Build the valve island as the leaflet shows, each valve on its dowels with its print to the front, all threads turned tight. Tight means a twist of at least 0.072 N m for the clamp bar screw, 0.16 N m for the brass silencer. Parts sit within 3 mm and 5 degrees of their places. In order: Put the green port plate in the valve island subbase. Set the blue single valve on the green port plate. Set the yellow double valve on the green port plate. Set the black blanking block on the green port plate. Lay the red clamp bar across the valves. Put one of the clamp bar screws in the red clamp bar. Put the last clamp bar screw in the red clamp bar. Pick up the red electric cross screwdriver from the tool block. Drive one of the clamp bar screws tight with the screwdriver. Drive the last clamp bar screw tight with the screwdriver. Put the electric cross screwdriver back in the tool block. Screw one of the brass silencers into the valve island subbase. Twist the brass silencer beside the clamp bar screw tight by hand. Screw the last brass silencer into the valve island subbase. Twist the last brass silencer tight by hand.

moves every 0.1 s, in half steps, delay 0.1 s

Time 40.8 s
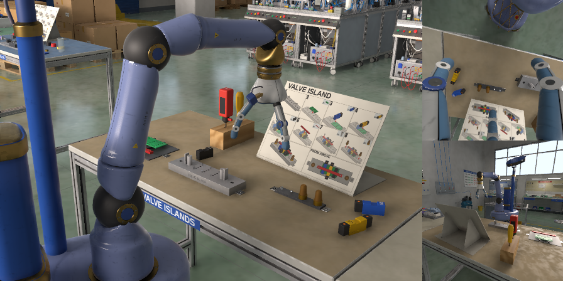C521 R534609547500600500454500589142t500418647i571541647m429541647e466546501

hold
R500494500
R500482500e500482500
R500466500e500464500
R500454500e500456500
R500446500e500458500
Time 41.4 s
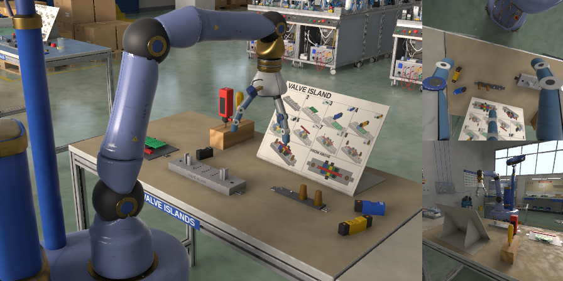C521 R534602547500600500454500589142t500418647i571541647m429541647e466540501

R500452500e500460500
R501460498e500460500
R501464498e500460500
R500466500e500460500
R500476500e500464500
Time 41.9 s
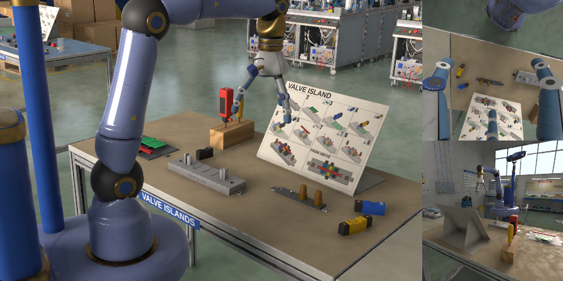C521 R534590547499600500454500589142t500418647i571541647m429541647e466529501

hold
hold
hold
hold
hold
hold
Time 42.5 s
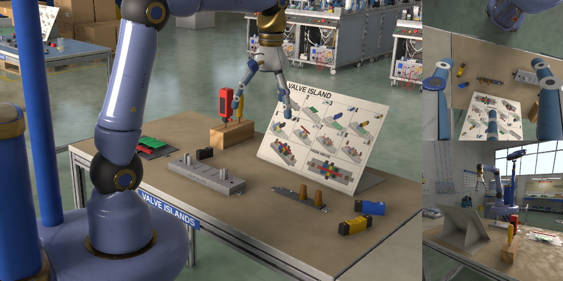C521 R534589547500600500454500589142t500418647i571541647m429541647e466527501

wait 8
Rt500499498i498499499m502499499
Rt500500499i486492504m514492504
Rt500501500i484491505m516491505
Rt500505501i483490504m517490504
Ri488493502m512493502
Ri492495500m508495500
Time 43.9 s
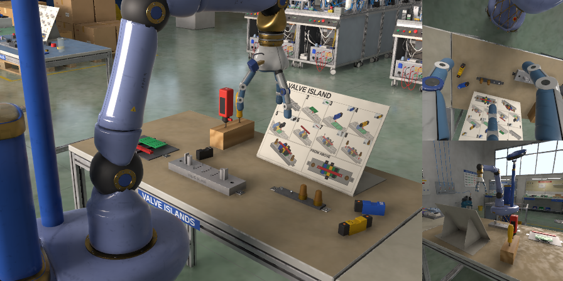C521 R534589547500600500454500589119t500421646i554531651m446531651e466527501

Rt500505500i494496499m506496499
Rt500506501i494497499m506497499
Rt500508501i494497499m506497499
Rt500510500i494497498m506497498
Rt500510499i495497498m505497498
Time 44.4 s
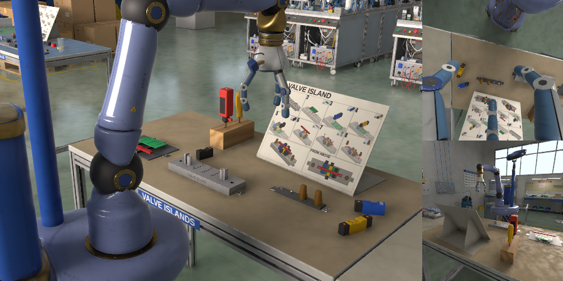C521 R534589547500600500454500589098t500430648i544525650m456525650e466527501

Ri495497498m505497498
Ri495497498m505497498
B504503503
B511507509
B518512516
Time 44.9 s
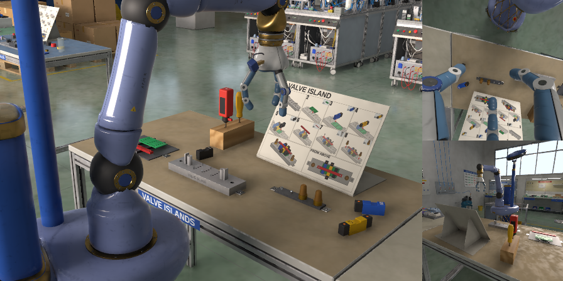C521 R534589549500600500453500588081t500439646i536521647m464521647e467527504

B524516522
B529520526
B534524530
B538527534
B541528536
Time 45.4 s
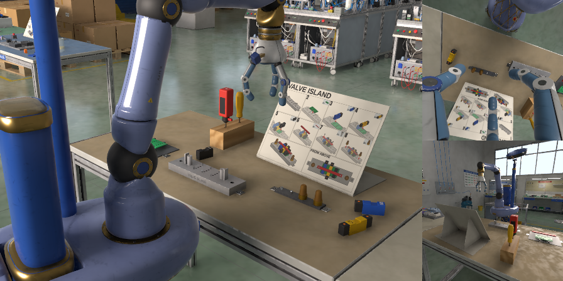C521 R536589575500600500445500583080t500439646i536521647m464521647e474527526

B541529537
B540528536
B539527534
B536525531
B531521527
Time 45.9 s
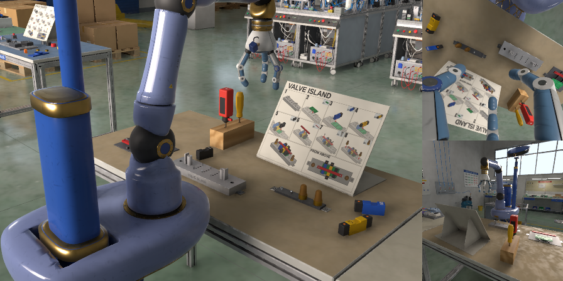C521 R534589613500600500434500575080t500439646i536521647m464521647e479527555

B525517522
B519513517
B512508510
hold
hold
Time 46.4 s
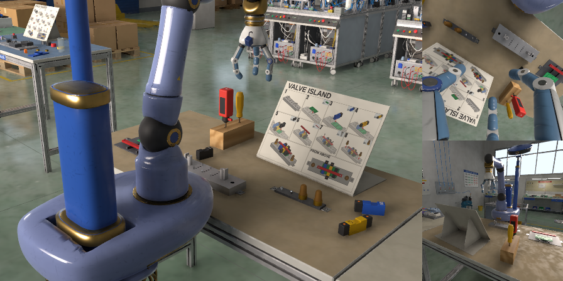C521 R532589631500600499429500571080t500439646i536521647m464521647e480527566

hold
hold
hold
hold
R487508510500506500500t500499501
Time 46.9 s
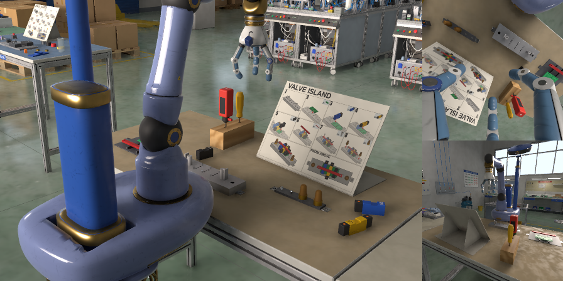C521 R532589630500600500429500571080t500439646i536521647m464521647e480527566

R473520524500514500500
R454534539500524500500t500499500
R437544550500532500500
R426552561500538500500
R417558570503542500500
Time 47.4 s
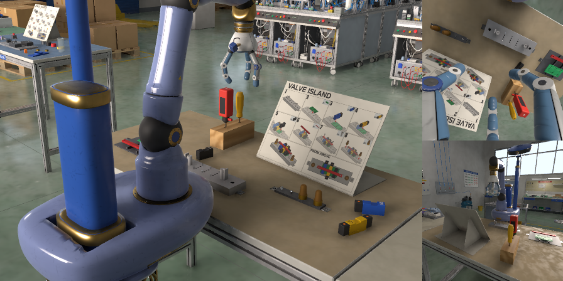C521 R520598640500600499446501584081t500438647i536521647m464521647e479527570

R413560571503544500500
R413560571501544501500
R416560571501544501500
R416560571503544500500
R414560570503544500500
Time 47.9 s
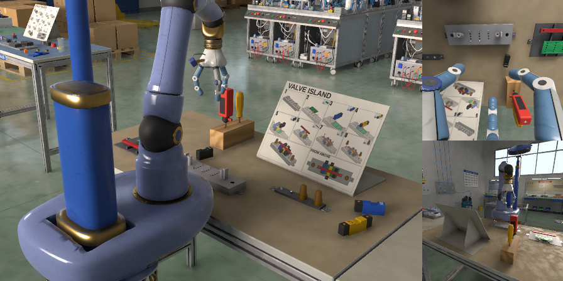C521 R496615659500600499485501599081t500437647i536521647m464521647e478532584

R414560570501544501500
R416560571503542500500
R414560573503544500500
R414558573503544500500
R414560573503544500500
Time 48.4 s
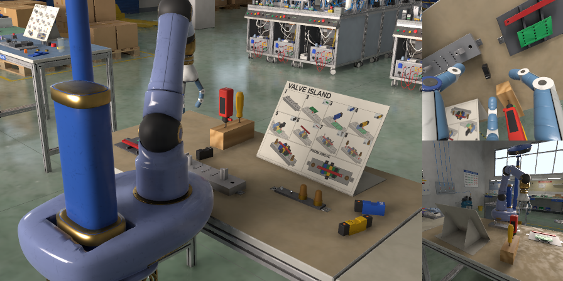C521 R472632678500600499527501596081t500437647i536521647m464521647e472543604

R414560573503544500500
R416560571504542501500
R423554564504538501500
R433548557503534500500
R451534542503526500500
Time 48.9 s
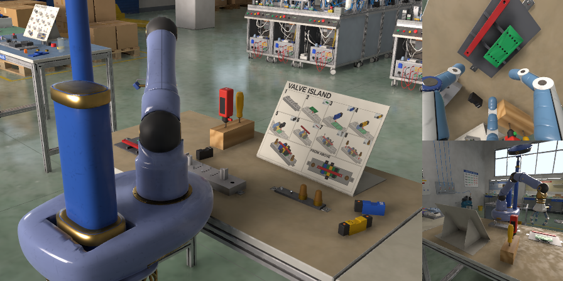C521 R451646695500600499559501580081t500437647i536521647m464521647e462558618

R469522528504516501500
R487508513503508500500
R497502506
R500500503501500501500
hold
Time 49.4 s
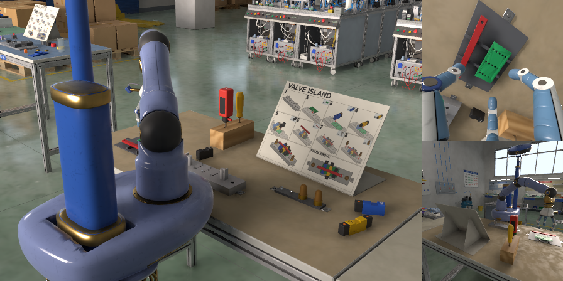C521 R443652701501600500570500571081t500437647i536521647m464521647e457567624

R501498499
hold
hold
hold
R504514501
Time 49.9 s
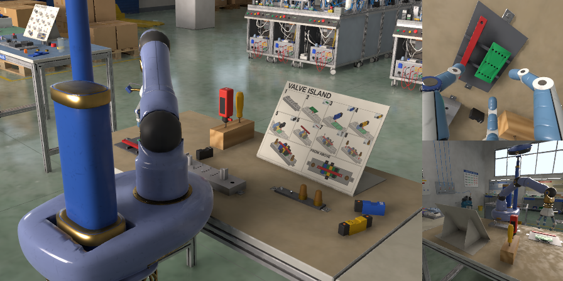C521 R443652701500600500570500571081t500437647i536521647m464521647e457567624

R510530502500502500500
R517546503
R520554503500502500500
R517552503500502500500
R513546502500502500500
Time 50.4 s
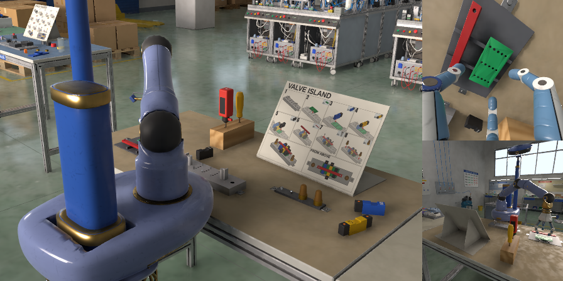C521 R447664702500600500572500570081t500437647i536521647m464521647e458572627

R507536501
R503530500
R500524500
R500520500
R500512500
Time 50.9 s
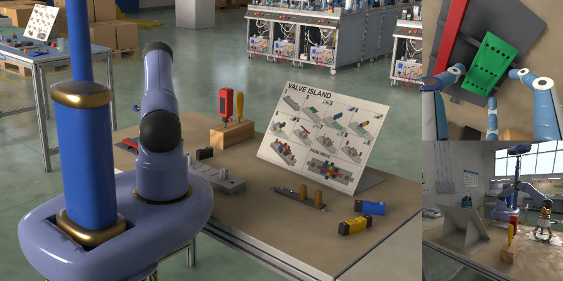C521 R448673702500600500572500570081t500437647i536521647m464521647e459576628

hold
hold
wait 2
R500500500t500512501i496498501m504498501
hold
Rt500511500i496497500m504497500
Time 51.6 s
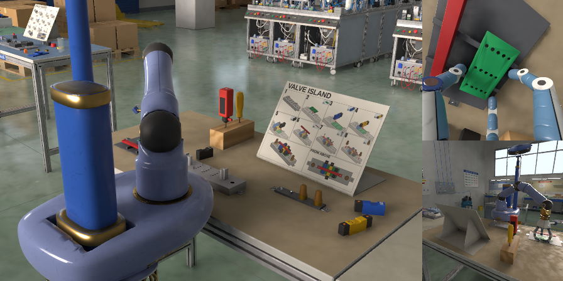C521 R448673702500600500572500570075t500443647i534520647m466520647e459576628

Rt500506499i495497500m505497500
Rt500506498i495496499m506496499
Rt500508499
Rt500510499i497497500m502496500
Rt500512499i498497500m500497500
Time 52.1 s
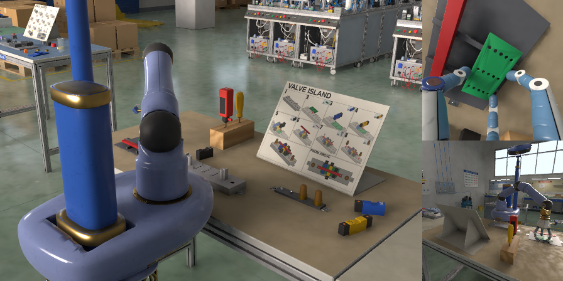C521 R448673702500600500572500570066t500449646i531519648m470519648e459577629

Rt500512499i499496500
Ri500496500
hold
hold
R500486500
R500470500
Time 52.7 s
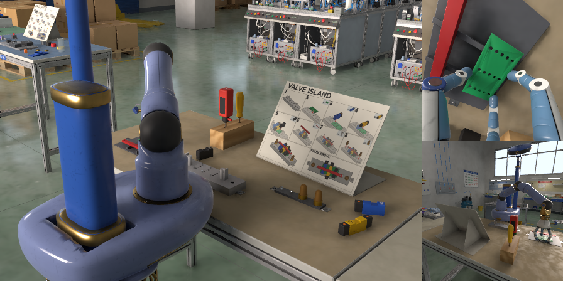C521 R448672702500600500572500570066t500451646i531521649m469521648e459576628

R500458497
R507452490
R533458468
R559468443
R574472424
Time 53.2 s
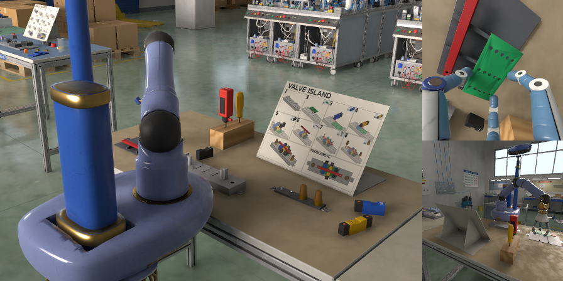C521 R455661696500600501572500570066t500451646i531521649m469521648e462563622

R581474417
R583476416
R583476416
R582480415497498500500
R580484413
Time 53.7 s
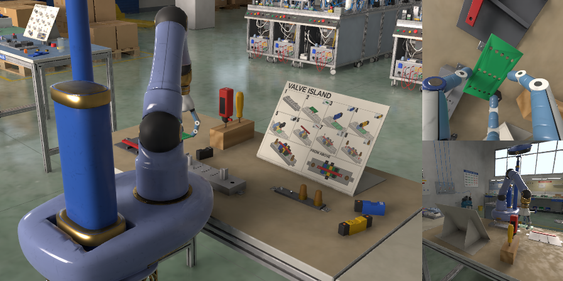C521 R475655675500600501571499570066t500451646i531521649m469521648e471547609

R577494410
R576502409
R575510407
R570514409
R562512417499498499500
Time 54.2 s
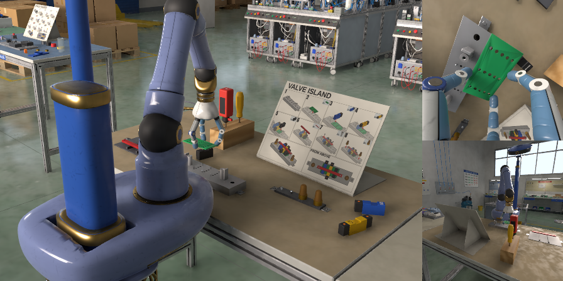C521 R498656648500600501571500571066t500451646i531521649m469521648e481536591

R554510430
R540508450
R524504468
R510502485
R503500494
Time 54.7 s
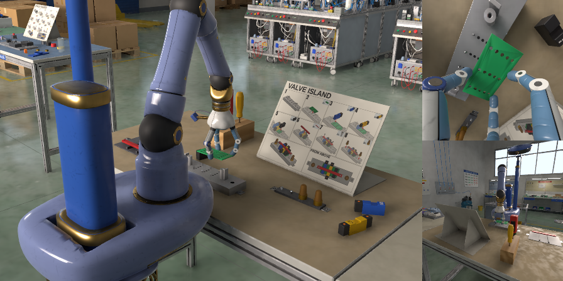C521 R507658636500600501570499571066t500451646i531521649m469521648e484534586

hold
hold
hold
R493510493
R483520483501502499500
R475526477504502496500
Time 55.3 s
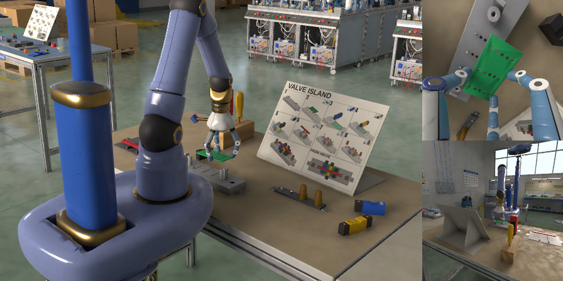C521 R506660634501600501571499571066t500451646i531521649m469521648e484534586

R472528474504502496500
R475526477503502497500
R480520483503502497500
R490512490
hold
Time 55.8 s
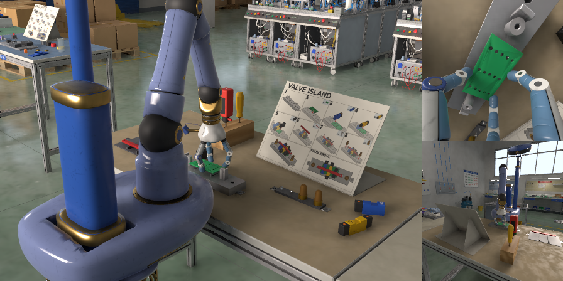C521 R500666629504600504572494569066t500451646i531521649m469521648e481534587

R499500499
hold
hold
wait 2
R500502500501500501500
R501504499503500500500
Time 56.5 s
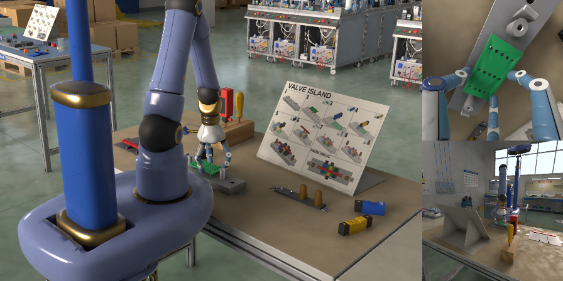C521 R500666629504600504572495570066t500451646i531521649m469521648e481534587

hold
R499502499
hold
R500502500
hold
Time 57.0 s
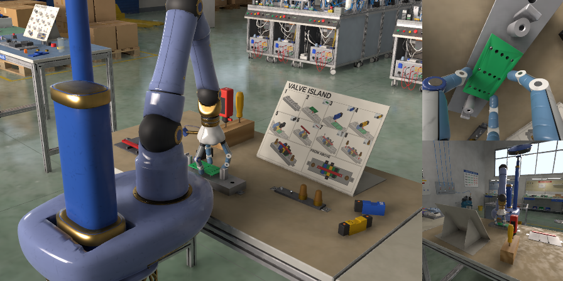C521 R500667629504600505572494569066t500451646i531521649m469521648e481534587

R501502501
hold
R500502500
hold
hold
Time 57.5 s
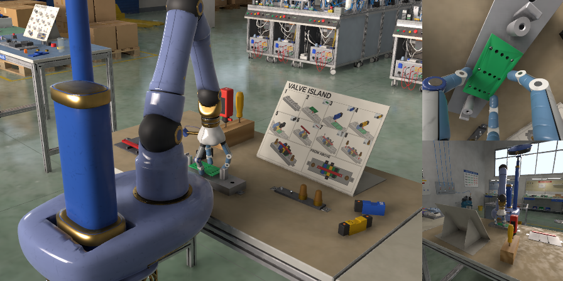C521 R500668629504600505572494569066t500451646i531521649m469521648e482534587

R500502500
hold
R500500500
Rt500507499
Rt500505500
Rt500504500
Rt500503500
hold
Rt500498500i501500500m499500500
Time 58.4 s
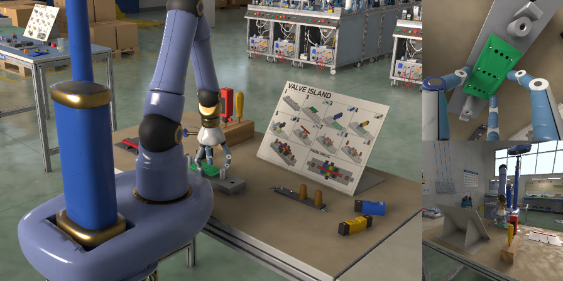C521 R500668629504600505572494569067t500450647i531520649m469520648e482534588

R500500500t500489500i507504501m493504501
hold
Rt500490499i507504501m493504501
Rt500497499i505502499m495502499
Rt500502500
Rt500504501i503501499m497500499
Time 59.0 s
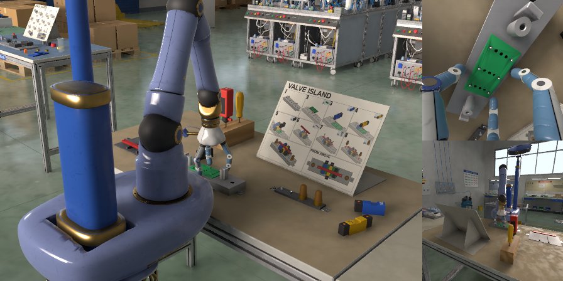C521 R500668629504600505572494569087t500439646i540525649m461525649e482534588

Rt500504501i503501499m496501499
Ri503501498
Rt500502500m498500499
Rt500503500i501500499m499500499
hold
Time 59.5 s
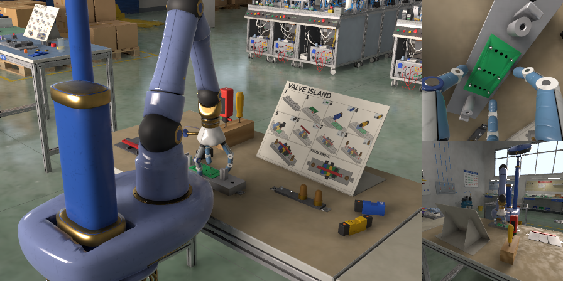C521 R500668629504600505572494569088t500444647i543526647m457525647e482534588

Rt500501500
Rt500501500i500499500
R500490500t500506500i495497500m505497500
R500474500t500512499i490494494m510494494
R503460497500504500500t500512497i490494492m510494492
R510452493500508500500t500511493i496497496m504497496
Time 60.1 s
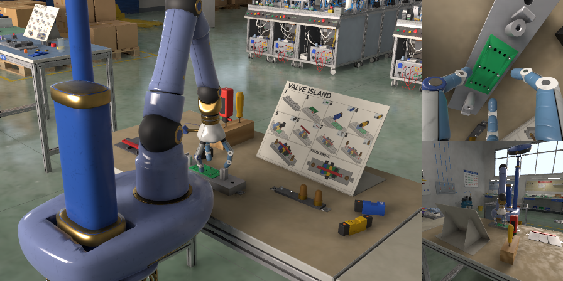C521 R500663629504600505572494569067t500455646i534520642m466520642e480532583

R538458479499524501500t500506495i498498496m502498496
R575472457499548504500t500504496i500500499m500499500
R601482443499564504500t500502501i494497497m506497497
R610484438499570504500t500500499i499500499m501500499
R611484439499572504500t500501500i497499499m502499499
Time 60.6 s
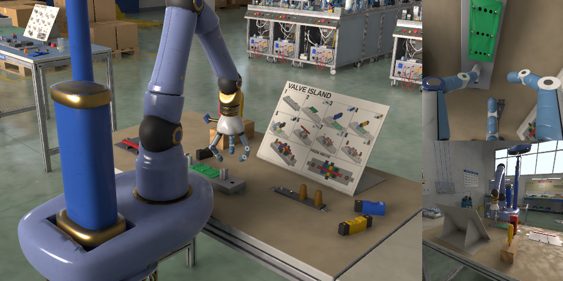C521 R521655617503600503596497529056t500462641i530518638m470517639e484530576

R612484438497572503500t500505498i494497498m505497498
R612488438497572503500t500501500i500500499m500500499
R614492436497572503500t500499498i503501500m498501500
R612498438499570501500t500498499i505502501
R614502439499570499500
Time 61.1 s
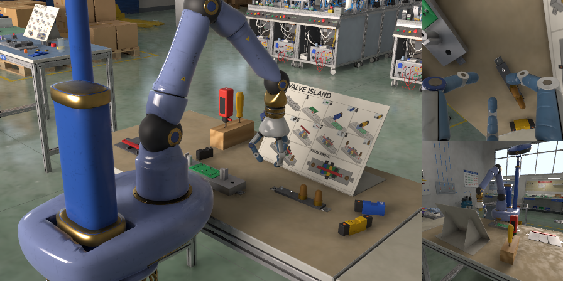C521 R553652600499600501592501461056t500464639i531518638m469518638e497534577

R614506439499572499500
R615508440499572499500
R615508440500572497500
R614508439500572497500
R615508438500572497500
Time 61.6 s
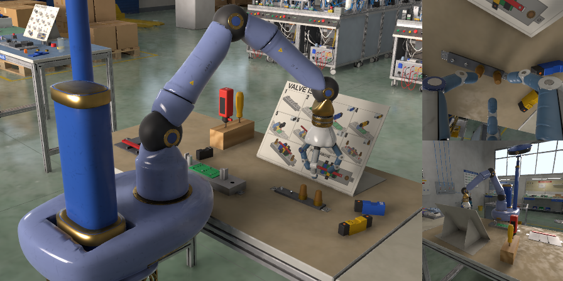C521 R585654583499600500545501411057t500463639i532518638m468518638e516547580

R615508440500570497500
R609508443500568497500
R598506449500562497500
R575506463500548497500
R554504475500532497500
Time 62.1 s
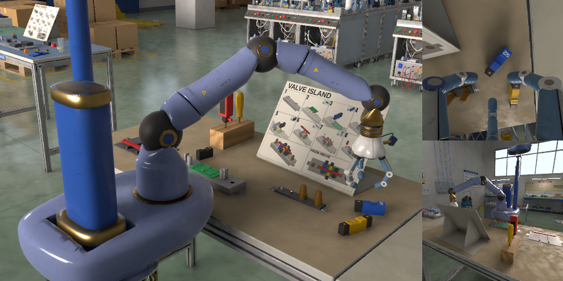C521 R612656568499600500487500401057t500463639i532518638m468518638e536567576

R530502488500516497500
R510502496500506497500
R503500500
hold
hold
R500502500
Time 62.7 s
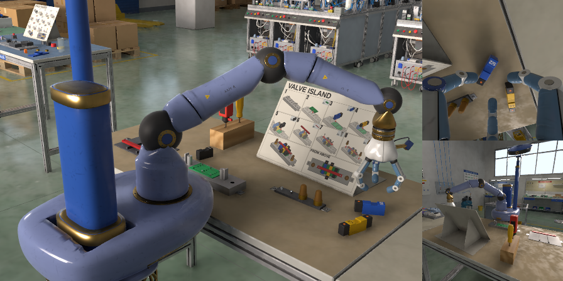C521 R616656567500600500479500402057t500463639i532518638m468518638e538570575

R501512504
R503526509
R503538511
R503542509500498500500
R501538507
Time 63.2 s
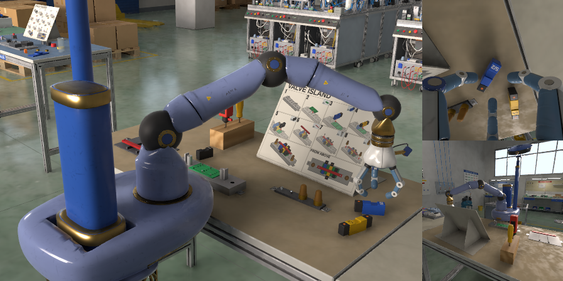C521 R617664569500600500480500402057t500463639i532518638m468518638e540574576

R501532504
R501526501
R500524500
hold
R500504500
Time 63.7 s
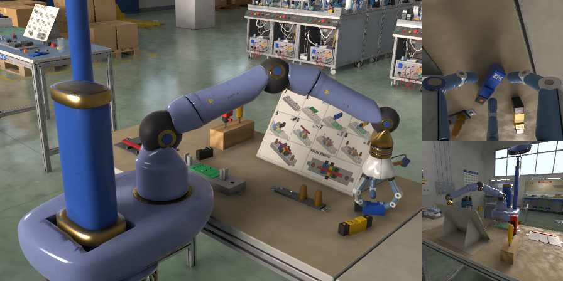C521 R617671569500600500480500402057t500463639i532518638m468518638e541578576

hold
hold
Rt500506502i497498502m503498502
Rt500502504
Rt500502504i497498502m503498502
Rt500502504i496498502m503498502
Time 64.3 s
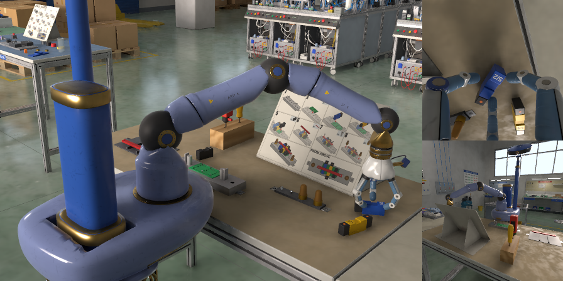C521 R617671569500600500480500402052t500466642i530517640m471517640e541578576

Rt500502504m503498502
Rt500502503i496498501m504498501
Rt500502503i497498501m504498501
Rt500502503i497498501m504498501
Rt500503502i497498501m503498501
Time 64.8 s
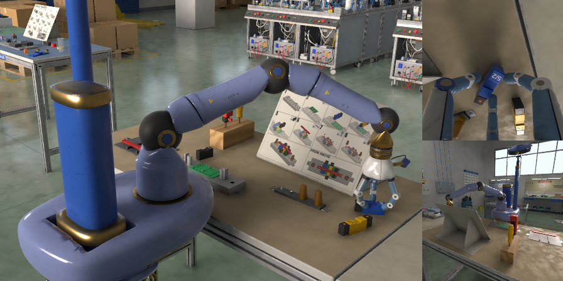C521 R617671569500600500480500402043t500469648i525514642m475514643e541578576

Rt500504502i496498501m503498501
Rt500504501m503498501
Rt500505501i496498501m503498501
Rt500507500m503498501
Rt500508499i497498501m503498501
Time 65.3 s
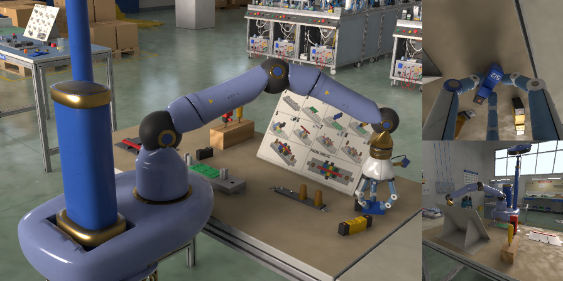C521 R617671569500600500480500402034t500475650i521512644m479513644e541578576

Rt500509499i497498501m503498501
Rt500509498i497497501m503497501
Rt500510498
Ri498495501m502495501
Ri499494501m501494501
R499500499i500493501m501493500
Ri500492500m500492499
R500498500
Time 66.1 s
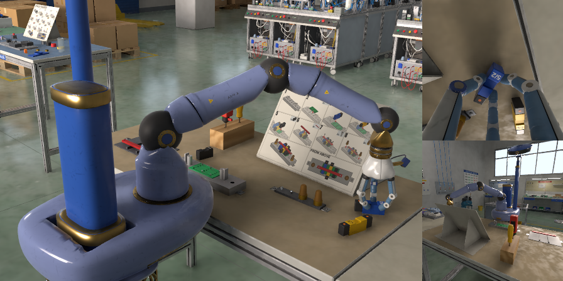C521 R617671569500600500480500402028t500478651i519512648m481512648e541577576

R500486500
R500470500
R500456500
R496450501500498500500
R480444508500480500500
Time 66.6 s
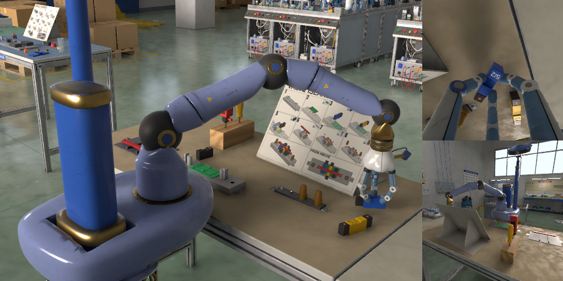C521 R617662569500600500481500402029t500478651i519511648m480511648e539573576

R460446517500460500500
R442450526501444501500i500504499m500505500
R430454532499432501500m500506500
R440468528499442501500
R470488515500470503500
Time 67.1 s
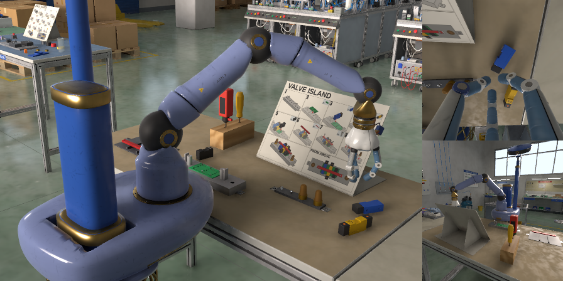C521 R602649576501600500530500405021t500487648i519510647m481511647e526555578

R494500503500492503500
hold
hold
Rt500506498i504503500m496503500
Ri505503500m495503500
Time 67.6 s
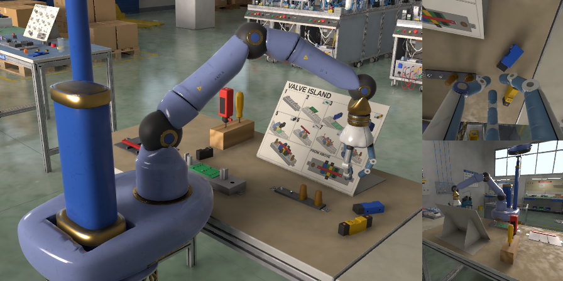C521 R601649576500600500533500406022t500489648i520511647m480512647e526555578

Ri508505502m492505502
Rt500502499i508505502m492505502
Ri508505502m492505502
Ri508505502m491505502
Ri509505501m491505501
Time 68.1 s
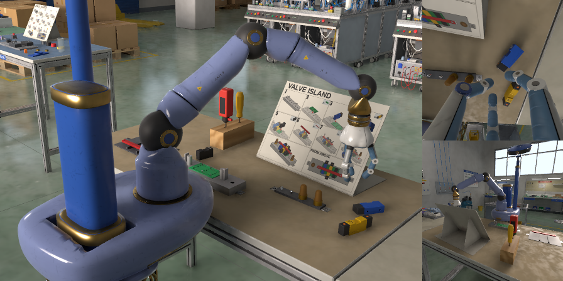C521 R601649576500600500533500406037t500494646i531518649m469519649e526555578

Ri509505501m491505501
Ri509505501m491505501
Ri509505500m491505500
Ri509505500m492505500
Ri508505499m493504499
